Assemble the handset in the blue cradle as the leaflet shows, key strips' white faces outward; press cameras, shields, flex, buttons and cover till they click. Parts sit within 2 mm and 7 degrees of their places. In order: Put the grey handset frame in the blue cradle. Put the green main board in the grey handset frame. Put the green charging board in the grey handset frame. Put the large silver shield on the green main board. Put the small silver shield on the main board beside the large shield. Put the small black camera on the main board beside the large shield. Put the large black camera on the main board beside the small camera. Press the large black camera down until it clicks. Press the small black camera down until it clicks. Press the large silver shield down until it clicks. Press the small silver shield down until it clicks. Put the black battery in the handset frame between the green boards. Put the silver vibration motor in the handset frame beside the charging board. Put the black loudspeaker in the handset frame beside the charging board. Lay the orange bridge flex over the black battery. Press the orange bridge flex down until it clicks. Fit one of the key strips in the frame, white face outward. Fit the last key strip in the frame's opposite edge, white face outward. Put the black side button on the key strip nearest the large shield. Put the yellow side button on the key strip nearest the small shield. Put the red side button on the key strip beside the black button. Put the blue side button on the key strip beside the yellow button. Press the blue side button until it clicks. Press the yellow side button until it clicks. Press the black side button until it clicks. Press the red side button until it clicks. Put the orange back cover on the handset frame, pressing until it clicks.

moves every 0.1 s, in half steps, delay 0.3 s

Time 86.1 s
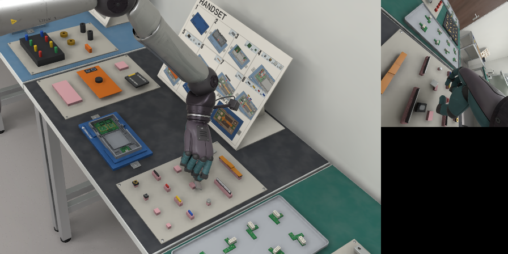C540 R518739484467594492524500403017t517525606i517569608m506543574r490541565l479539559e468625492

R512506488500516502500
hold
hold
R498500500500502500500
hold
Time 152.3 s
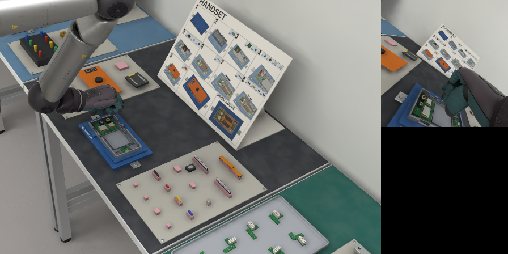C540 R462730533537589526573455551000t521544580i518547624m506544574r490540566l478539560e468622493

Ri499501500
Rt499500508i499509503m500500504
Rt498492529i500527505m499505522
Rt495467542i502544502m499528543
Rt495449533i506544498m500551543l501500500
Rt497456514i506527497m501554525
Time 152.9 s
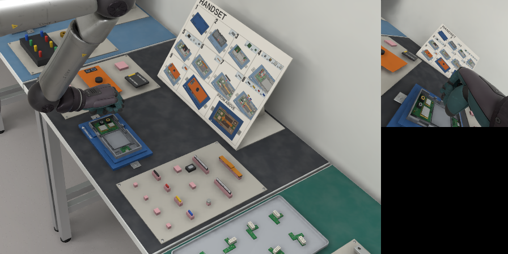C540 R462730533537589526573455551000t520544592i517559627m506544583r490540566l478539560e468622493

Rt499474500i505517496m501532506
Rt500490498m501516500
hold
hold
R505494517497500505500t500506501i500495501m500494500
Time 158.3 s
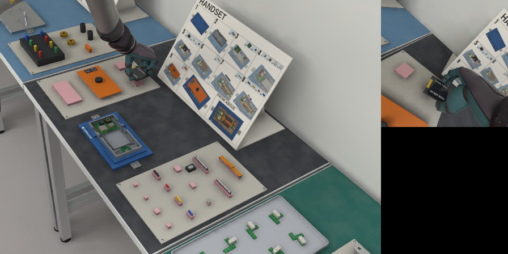C540 R476737591500600500578500563047t515516624i524578625m506578625r490541557l478541551e448611524

R489480421495502493500
R485478397492502491500
R482478381492502489500
R481482373490502489500
R480486369490504488500
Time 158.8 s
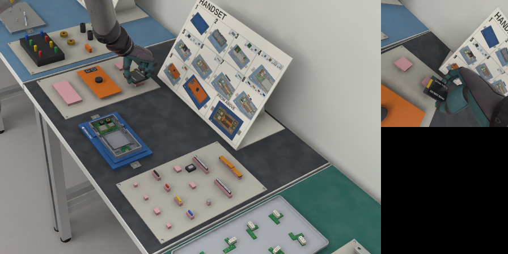C540 R475735583503600498578499562047t515516624i524578625m506578625r490543556l478542551e449608521

R480490368490504488500
R480494368490504488500e521482456
R480496368490502489500
R480498369490502489500
R480502369488504490500
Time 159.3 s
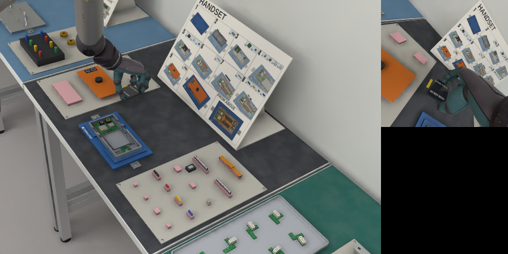C540 R471732555512599491580496560047t515516624i524578625m506578625r490543556l478542551e454600510

R481508373488504488500
R482512379490504489500
R485512399492502491500
R489510423495502493500
R492506453
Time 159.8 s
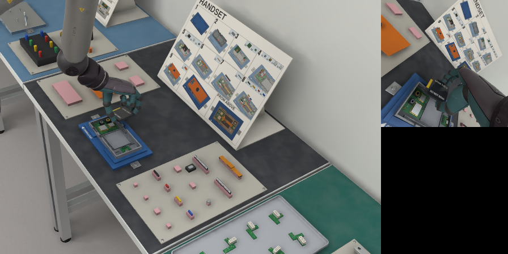C540 R468733532518597484580495559047t515516624i524578625m506578625r490543556l478542551e457599504

hold
hold
R499498496498500500500
hold
hold
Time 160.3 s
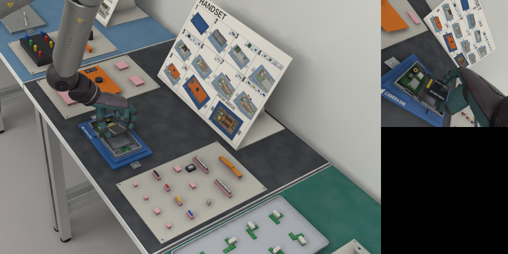C540 R467735519522596481581493559047t515516624i524578625m506578625r490543556l478542551e460603501

hold
R500508498500502498500e506514499
R500518498
R500522498500502498500
R498520498
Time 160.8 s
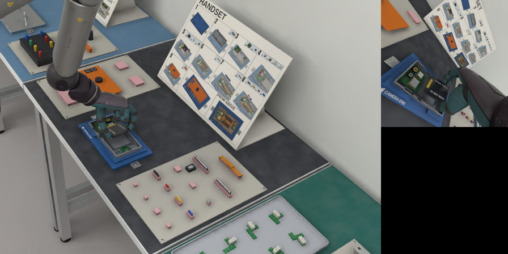C540 R467734519522596480581494559047t515516624i524578625m506578625r490543556l478542551e460602502

R498514498
R496508499
R494504499
R494502501498500500500
R496502503495502505500
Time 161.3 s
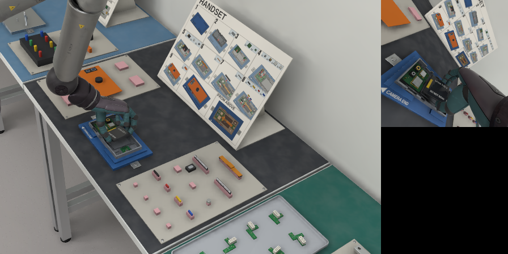C540 R467738519522595479581493558047t515516624i524578625m506578625r490543556l478542551e461607502

R501504504492502512500
hold
Rt500511499i500495500m500494499
Rt500504500i500498500m500498500
Rt500499500i500501500m500501500
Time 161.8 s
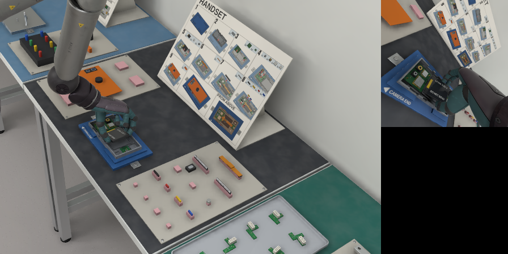C540 R466739520518595476582499557047t515516624i524578625m506578625r490543556l478542551e460606503

Rt501498500i500503500m500503500
hold
hold
R500498498t501498500
R500494498
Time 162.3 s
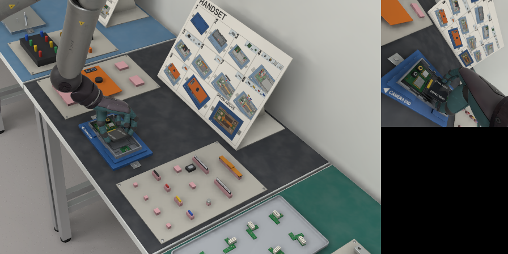C540 R466739520518595476582500557051t515514624i524580625m507581625r490543556l478542551e460605503

R500488498m500499500
R500480498503500504500
R499474496509500507500r500499502l500499501
R501470496518500513500m500501500r500498506l501498506
R503470493525500518500t499500500m500501500r500499504l500499504
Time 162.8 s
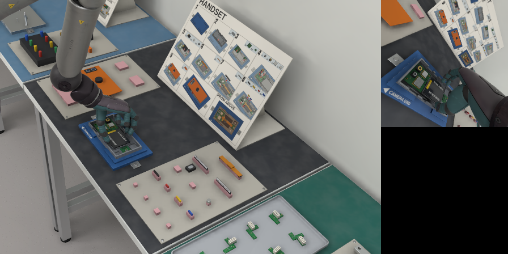C540 R466738520517595476582500557053t516512624i524581625m507580625r490543556l478542551e460604503

R503472491530500519500r500497504l500499503
R505474491530500519500r500498504l500500502
R501478494525500518500
R501482496521500515500l501500502
Rr500500502
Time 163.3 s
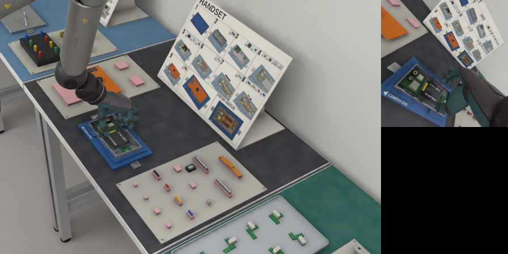C540 R466733519506599491582500557054t515512624i524581625m507581625r490539562l478539556e463598488

Rr500501502l500500502
Rl500500502
hold
hold
hold
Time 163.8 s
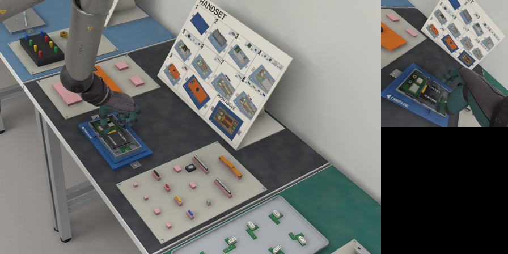C540 R466731519500600500582500557054t515512624i524581625m507581625r490540566l478539559e465596479

hold
Rt500498501i499504501m499495499
Rt500490501i496512501m498482489
Rt500482500i494519500m499469472
Rt500480498i494519498m501471459
Rt501486497i495511497m502483467
hold
Rt500497499m500498493
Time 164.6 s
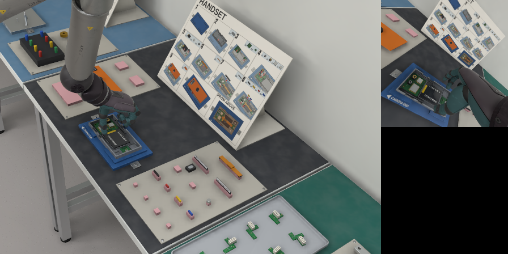C540 R466731519500600500582500557063t515498625i519598626m504554604r490540566l478539560e465596478

Rm500500495
Rm500500496
R500498498t500507502i499495502
R505498493500502500500t500516501i499482498
R512496488500506500500t500516499i500484498
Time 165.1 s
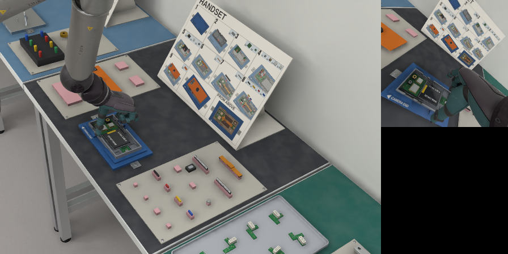C540 R466731519500600500582500557072t515487623i515605624m506543577r490540566l478539560e465596478

R523494478500510500500t500512496i500489493
R534492470500514500500t500509490i501488484
R544490462502516500500t501511484i501489486e500488464
R551488455502518500500t501510487i502490491e498486462
R557490450500520500500t501512492i501491498e499488456
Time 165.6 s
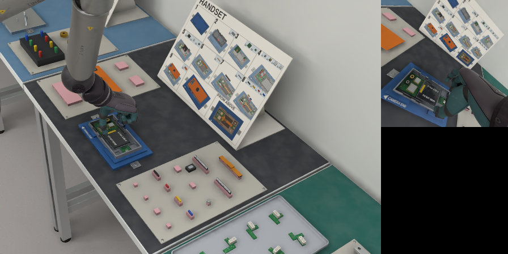C540 R469730517500600500584500554043t515506621i515585620m506543574r490540566l478539560e465595476

R558492450500522500500t501510498i501489500e498488464
R558496450500522500500t501511499i500495500e499492468
R558498450500522500500t500505500i500500499e498494474
R558500448500522500500t500497499i501498499m500500499r500500499l501500499e498498476
R558502448500522500500t500499500i500497500m500501500r500500499l501500500e500500476
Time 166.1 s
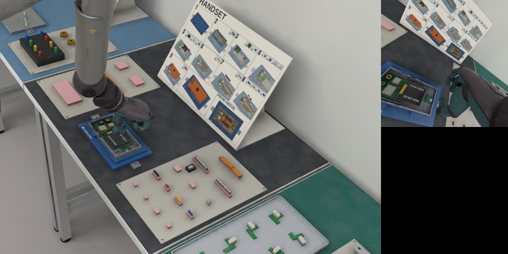C540 R480728508500600500590500543016t517524607i517567608m506543574r490540566l478539560e464593469

R558502448500522498500t500501500r500499500e501502480
R558504450500522498500t501503500m500500501r500500501e503506479
R558506450500522500500t500501500i500498500r500501500
R558508450500522500500t501503498i501495498m500500498r500501498l500500499
R558508448500522500500t500501500i500499500m500500499r500500499l500499500
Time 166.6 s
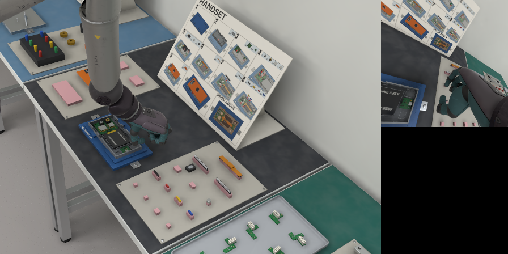C540 R492729498500600501596500528012t517527606i518565608m506544574r490540566l479539559e464593464

R558510450500522500500i500502501m500500501r500499501
R558510450500522500500t500500501m500500501l500500501
R558510450500522500500
R557512450500522498500
R557514450498522498500
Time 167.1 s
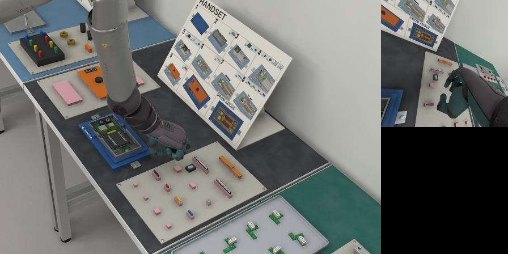C540 R504731488499600501599500513010t517529606i518564608m506543574r490540566l479539559e465595461

R557518450498522500500
R557518452500520500500
R555520454500520500500
R551522455500520498500
R546520460500518498500
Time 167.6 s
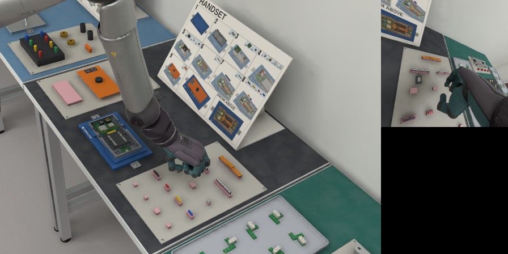C540 R516734478499600500600501498010t518529606i518565608m506544574r490540566l479539560e467599461

R539518465500516500500
R532514472500512500500
R523510478500510500500
R514506486
hold
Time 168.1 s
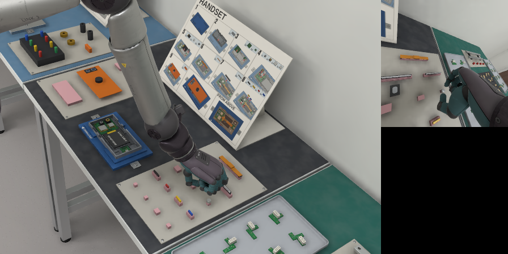C540 R526738470500600501599501485010t518529606i518565608m506544574r490540566l479539560e469604463

R502500498
hold
hold
hold
hold
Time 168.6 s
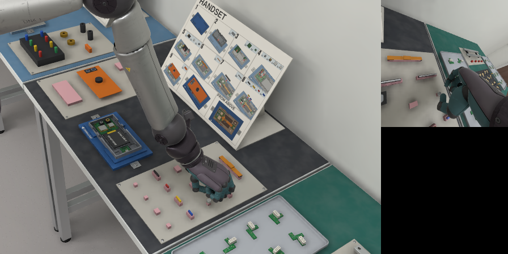C540 R529740468500600501598501482010t518529606i518565608m506544574r490540566l479539560e469606464

R496498501
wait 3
R498514500e503514495
R498528500e507528493
R498536498e509536492
R498532500500500498500e507532495
Re506524497
hold
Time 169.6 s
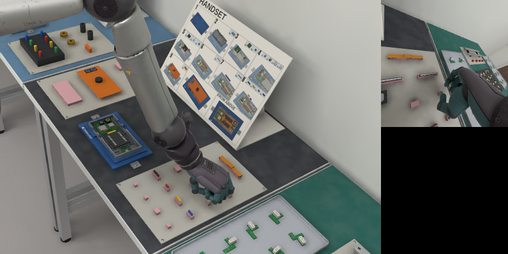C540 R529743468499600501598501482010t518529606i518565608m506544574r490540566l479539560e470609463

R498502498
hold
hold
Rt500505500i500495500
hold
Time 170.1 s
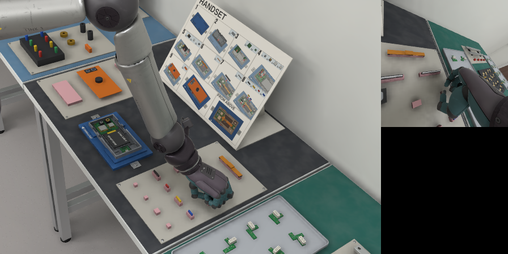C540 R529746468500600500598500482010t518529606i518565608m506544574r490540566l479539560e471612463

Ri501494500
Ri501494500
Rt500501500i501494500
Rt500502500i501494500
Rt500499500i500499499
Rt500499499m500500499r500501499l500500499
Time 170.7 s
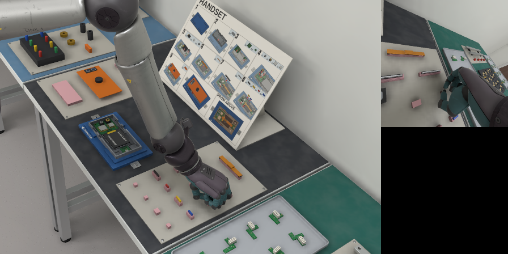C540 R529746468500600500598500482001t518535606i519557608m506543574r490540566l479539560e471612462

Rr500501498l500500498
R498498500t500502499i500498499m500500498
R498496500t500502500
R498488500r500500499
R498480500
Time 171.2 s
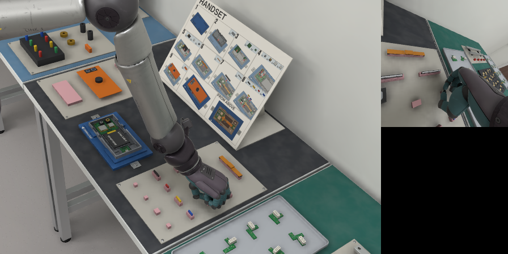C540 R529746468500600500598500482001t517533606i519555608m506544573r490541565l478539559e471612462

R498468500
R498460500
R498466500
hold
hold
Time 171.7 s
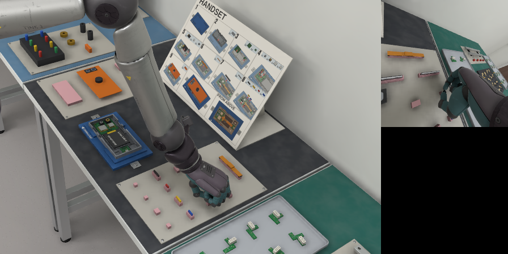C540 R529743468500600500598500482001t517533607i519555608m506544572r490541564l478539558e470608463

hold
hold
R482494511500506498500
R461490523500514498500
R432486542497524494500e492476558
R410484556497532492500
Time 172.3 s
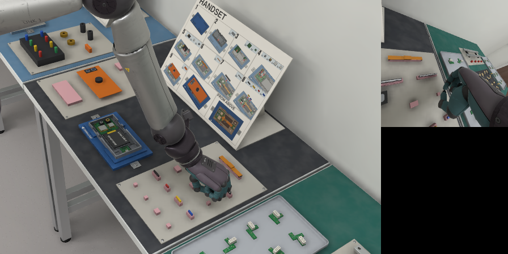C540 R528740468500600500598500482001t517533607i519555608m506544572r490541564l478539558e469606464

R395486564497538492500
R388490569495540493500
R386494570495540493500
R384498570495540493500
R384500570495542493500e482512584
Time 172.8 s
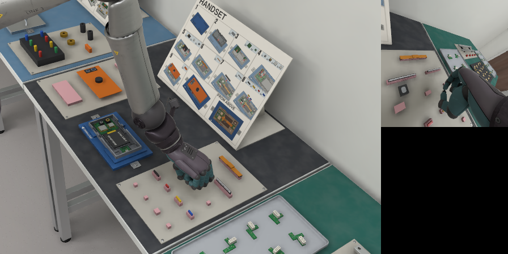C540 R514737477504600499593496464001t517533607i519555608m506544572r490541564l478539558e467601477

R384504570493542493500e483520580
R386506572493542495500
R386510570493540495500
R392514569493540495500
R397518564493538495500
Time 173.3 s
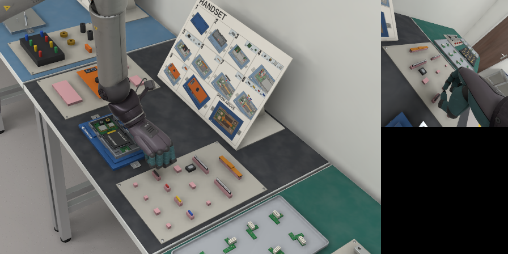C540 R491737492509599494578489439001t517533607i519555608m506544572r490541564l478539558e463603495

R416518553493532497500
R436514539495524497500
R461510523
R480504512
hold
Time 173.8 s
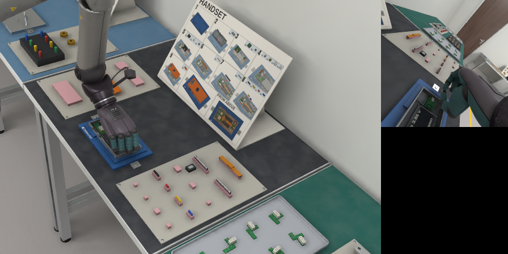C540 R471740504510599487560483422001t517533607i519555608m506544572r490541564l478539558e459611508

hold
hold
hold
hold
R502500498
R504500497
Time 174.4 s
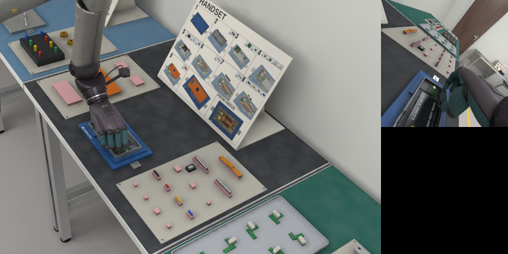C540 R468741507510598485556482419001t517533607i519555608m506544572r490541564l478539558e459612509

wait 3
R497504496
R497512496
R497516496
R498516498
R498514498
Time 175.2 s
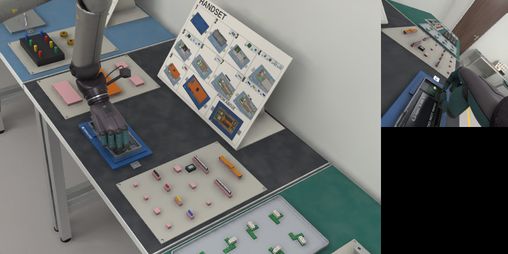C540 R468742506510598485556482419001t517533607i519555608m506544572r490541564l478539558e459613509

R498510498
hold
R500502498
hold
Ri500499500
